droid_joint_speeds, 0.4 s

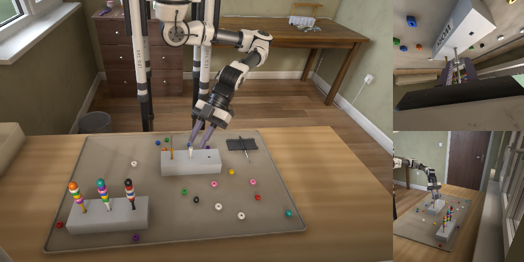R joints -97 82 97 135 -87 -46 10, 648 53 882, 50 -50 -71, 71 71 0, 28. Torso joints 616. Base. Camera 1180 -35 1366, -76 12 -63, 11 99 5

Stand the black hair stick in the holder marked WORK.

[0.15, 0.35, -0.12, -0.15, -0.29, -0.37, -0.31, 0.74, -0.002, 0.000, 0.000, 0.000]
